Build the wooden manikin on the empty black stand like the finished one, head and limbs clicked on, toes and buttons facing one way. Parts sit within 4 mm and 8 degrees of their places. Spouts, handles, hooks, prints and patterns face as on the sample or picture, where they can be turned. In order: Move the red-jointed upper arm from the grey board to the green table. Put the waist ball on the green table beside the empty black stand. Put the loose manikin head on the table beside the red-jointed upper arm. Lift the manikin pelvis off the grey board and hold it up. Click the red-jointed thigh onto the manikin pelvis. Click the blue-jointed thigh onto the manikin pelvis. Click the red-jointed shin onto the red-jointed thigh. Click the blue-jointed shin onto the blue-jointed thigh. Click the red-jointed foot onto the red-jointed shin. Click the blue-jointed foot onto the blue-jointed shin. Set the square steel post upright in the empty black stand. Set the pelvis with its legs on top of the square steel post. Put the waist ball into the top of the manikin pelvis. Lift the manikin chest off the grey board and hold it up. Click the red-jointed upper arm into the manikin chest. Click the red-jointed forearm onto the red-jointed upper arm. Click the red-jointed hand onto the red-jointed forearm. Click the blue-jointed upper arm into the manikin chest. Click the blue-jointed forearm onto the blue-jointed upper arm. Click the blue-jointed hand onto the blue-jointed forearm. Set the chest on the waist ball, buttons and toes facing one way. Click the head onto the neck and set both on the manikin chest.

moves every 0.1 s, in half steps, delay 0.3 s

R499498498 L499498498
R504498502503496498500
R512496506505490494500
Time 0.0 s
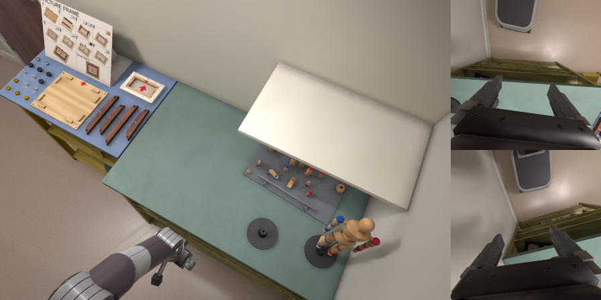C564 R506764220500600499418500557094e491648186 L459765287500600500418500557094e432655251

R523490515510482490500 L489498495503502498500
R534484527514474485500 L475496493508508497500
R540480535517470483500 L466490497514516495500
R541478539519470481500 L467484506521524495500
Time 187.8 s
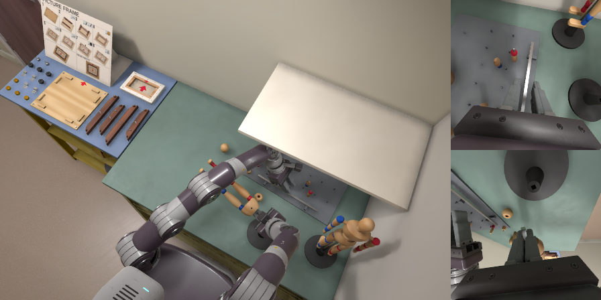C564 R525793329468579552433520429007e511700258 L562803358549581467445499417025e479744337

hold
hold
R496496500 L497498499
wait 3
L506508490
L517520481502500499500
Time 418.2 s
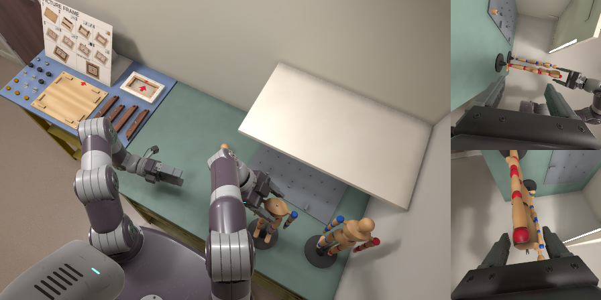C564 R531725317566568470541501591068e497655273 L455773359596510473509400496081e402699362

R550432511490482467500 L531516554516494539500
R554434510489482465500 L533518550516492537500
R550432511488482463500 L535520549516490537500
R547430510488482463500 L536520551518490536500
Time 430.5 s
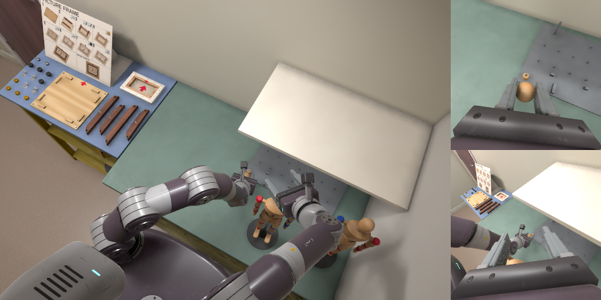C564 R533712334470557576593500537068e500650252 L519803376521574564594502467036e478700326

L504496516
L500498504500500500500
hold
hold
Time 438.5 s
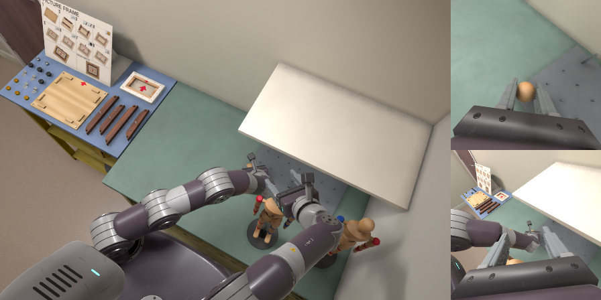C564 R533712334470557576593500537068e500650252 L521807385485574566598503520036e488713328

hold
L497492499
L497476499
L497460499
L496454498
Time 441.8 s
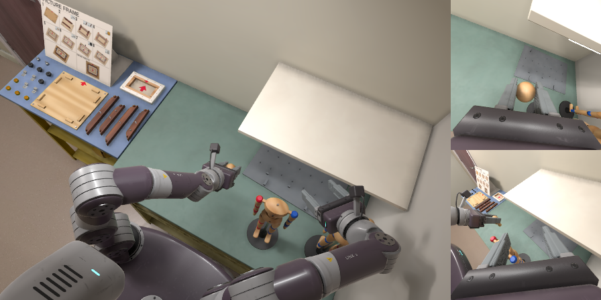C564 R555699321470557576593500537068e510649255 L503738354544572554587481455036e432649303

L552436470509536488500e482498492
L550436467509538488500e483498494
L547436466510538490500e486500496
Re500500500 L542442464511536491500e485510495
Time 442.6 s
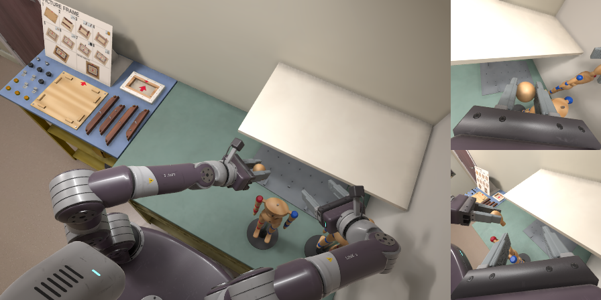C564 R555700321470557576593500536068e510649255 L524712341577556531549479416036e423649299

L522464458513538502500
L517470458514538504500e508492502
L513478458512536505500e511492503
L508486461511536507500
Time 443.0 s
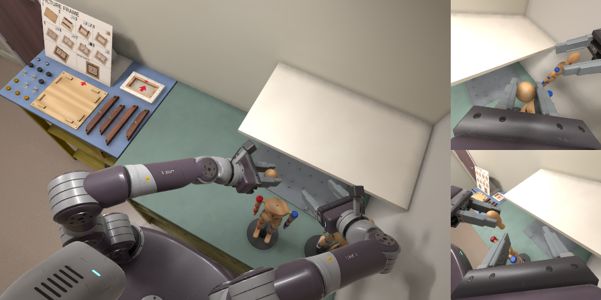C564 R555699321470557576593500536068e510648255 L531703332584553515525487404036e422650299

L501496462511534512500
L494502466513534515500
L490512471513532518500
L486516476512530521500
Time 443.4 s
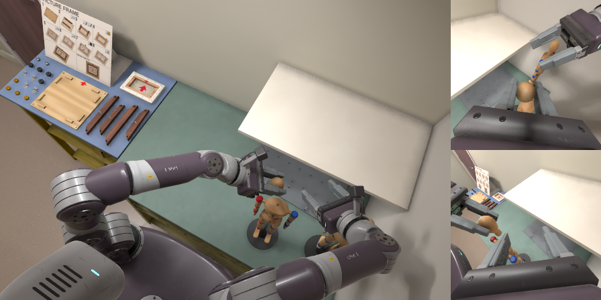C564 R555700321470557576593500537068e510647255 L534699324583556498499497400036e424649300

L483522482510526522500
L481526488507522521500
L484524493504514516500
L489518497503508510500
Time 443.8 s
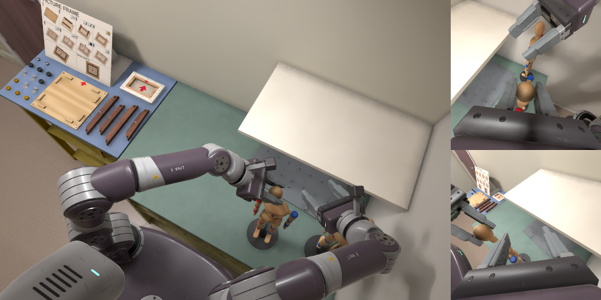C564 R555700321470557576593500537068e510648255 L532702318572568486477505403036e427648301

hold
L496502498
hold
hold
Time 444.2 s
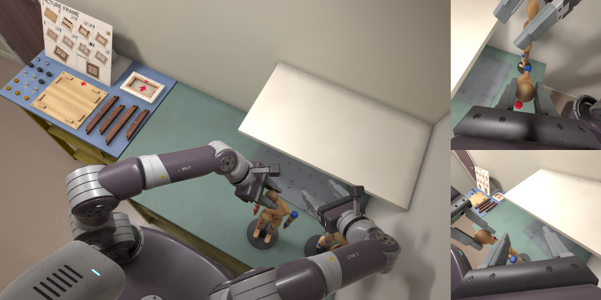C564 R555700321470557576593500537068e510648255 L530707317564575482467505406036e430649302

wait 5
R497498502
hold
hold
hold
L504492500
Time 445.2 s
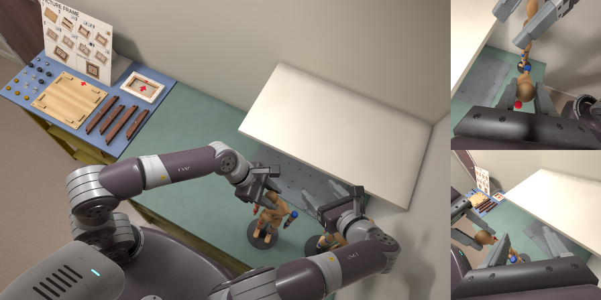C564 R555700322470557576593500537068e510648255 L530707317564575482467505406036e430649302

L514486496
L520488495
L522496494
L520500495497500499500
L516500496
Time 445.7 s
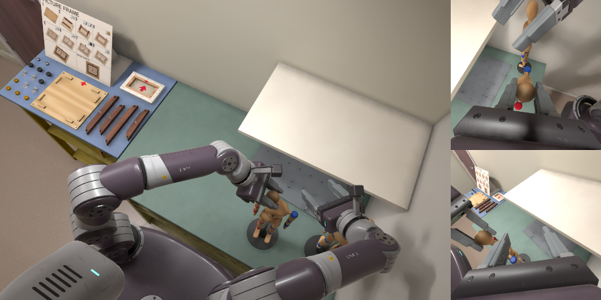C564 R555699322470557576593500537068e510648255 L531706316563575482467505406036e431649302

L508498498
hold
hold
hold
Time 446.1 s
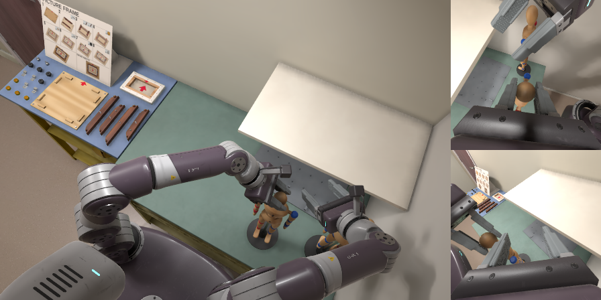C564 R555700322470557576593500536068e510648255 L536706316563575481467504406036e435650303

hold
hold
hold
L496498500
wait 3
L496502500
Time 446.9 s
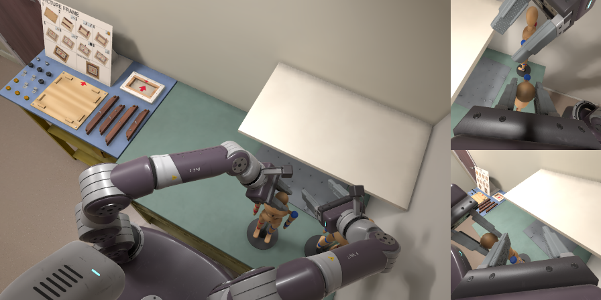C564 R555700322470557576593500537068e510648255 L536706315564575481467504406036e436650303

L496506500
L497508502
L496508500
L497508499
L497508499
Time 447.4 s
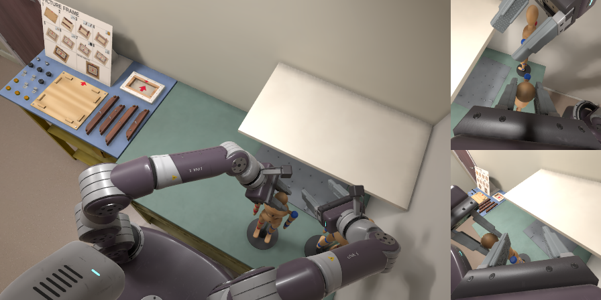C564 R555700322470557576593500537068e510648255 L536707316564575481467504406036e436650303

L497508499
hold
hold
L500500500
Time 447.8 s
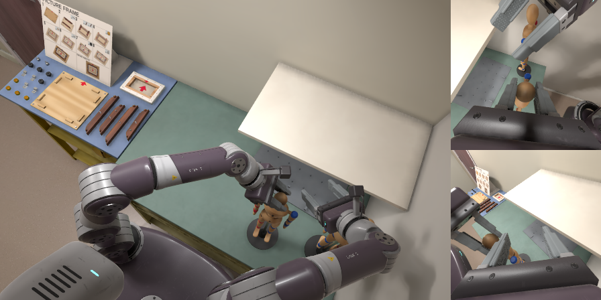C564 R555699322470557576593500537068e510648255 L536707316564574481467504406036e436650304

L500492500
L500490500501500502500
R498498501 L497492499
hold
hold
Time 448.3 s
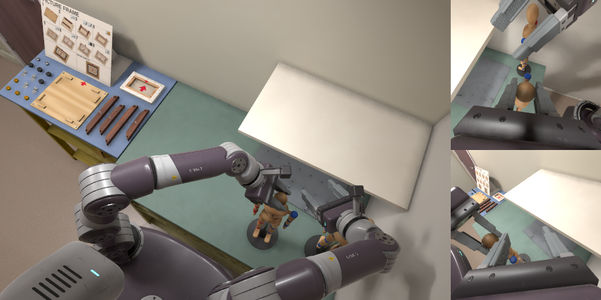C564 R555700322470557576593500537068e510648255 L536707316564575481468504406036e436650304

hold
hold
hold
hold
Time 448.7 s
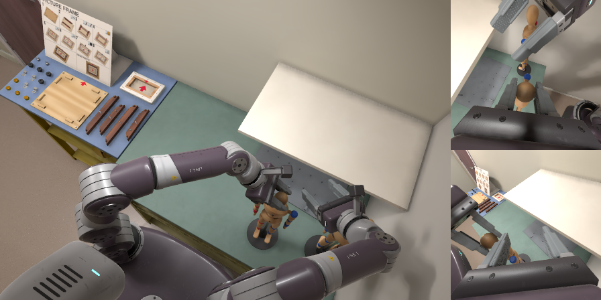C564 R555700322470557576593500537068e510648255 L536706316563575482467504406036e436650303

hold
hold
L499500498
L500502496
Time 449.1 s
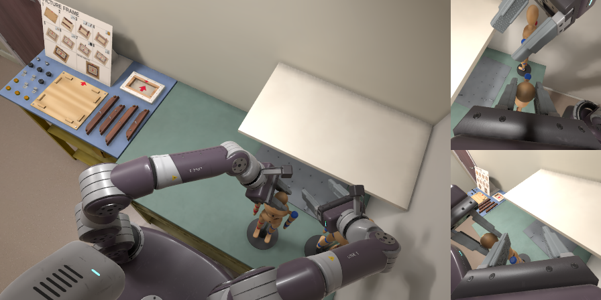C564 R555700322470557576593500537068e510648255 L536706316563575482467504406036e436650303

L498506497
L497508499
L497506499
L497506499
hold
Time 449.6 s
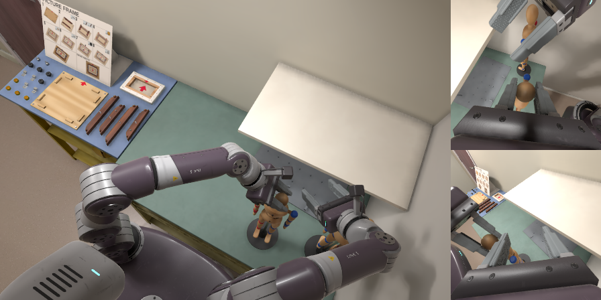C564 R555700322470557576593500537068e510648255 L536707315563575482467504406036e436650303

hold
hold
L497502502
L497506502
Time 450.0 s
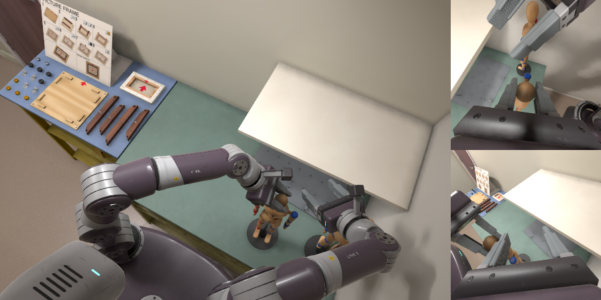C564 R555700322470557576593500537068e510648255 L537709315563575482467504406036e436650304

L497508499
L497506499
hold
hold
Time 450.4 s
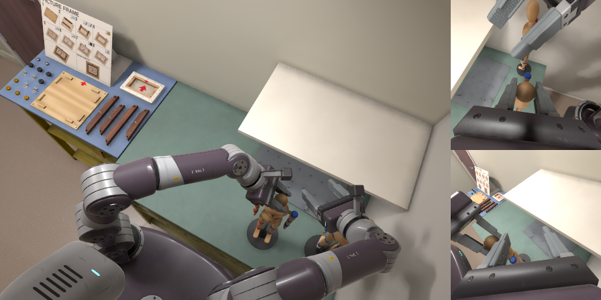C564 R555700322470557576593500537068e510648255 L536709315563575482467504406036e436650304

L497504499
hold
L497504499500500500520
hold
hold
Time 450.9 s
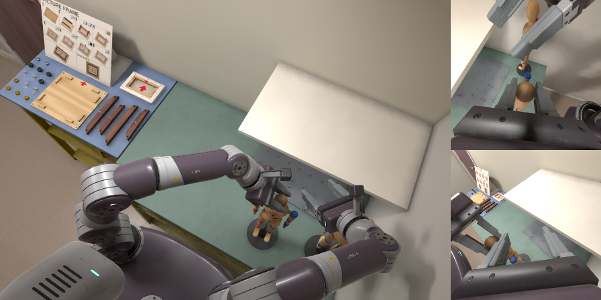C564 R555700322470557576593500537068e510648255 L536710315564575482468505406036e436650304

hold
R497496499 L495496499
R501482495 L483482503
R506466490 L467462507
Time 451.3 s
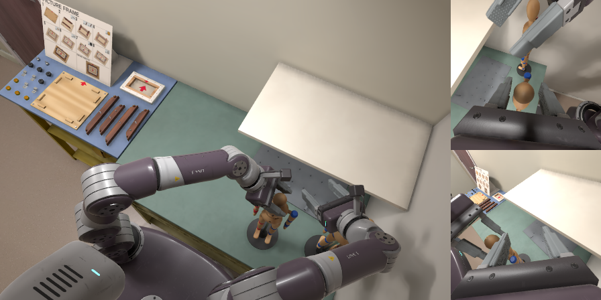C564 R555700322470557576593500537068e510648255 L537710315564575482468505406056e436651304

R506448483502500499500 L453434506
R507436475 L446412503
R505436472 L446408499
R502446476 L455418494
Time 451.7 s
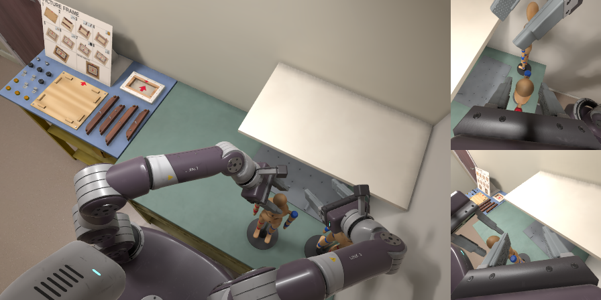C564 R557695321470557576593500537068e510647255 L533705316564575482468505406056e433650303

R501462481497500499500 L469438495
R500476488 L480462498
L490482499
R497496499 L496494500
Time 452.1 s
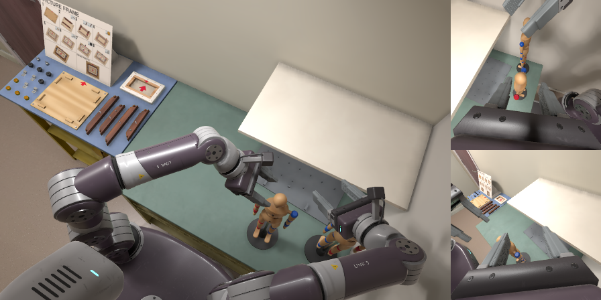C564 R558683315470557577593500536068e509647254 L523688316564575482468505406056e423647300

hold
hold
hold
hold
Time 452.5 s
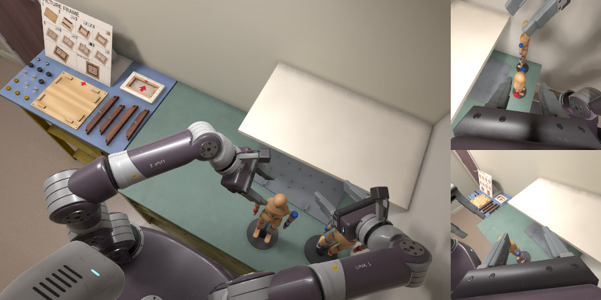C564 R558681314470558576593500536068e509647253 L521685316564575482467505406056e422647299

hold
hold
hold
hold
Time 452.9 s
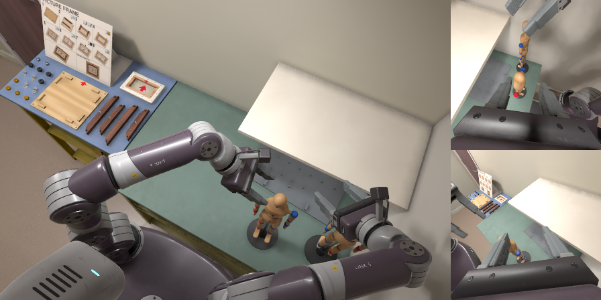C564 R558681314470558576593500536068e509647253 L521685316564575482467505406056e422647299

hold
hold
hold
hold
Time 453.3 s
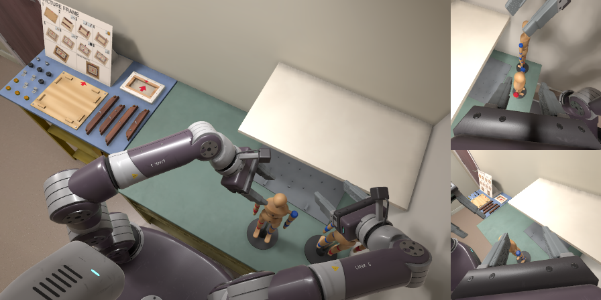C564 R558681314470558576593500536068e509647253 L521685316564575482467505406056e422647299

done
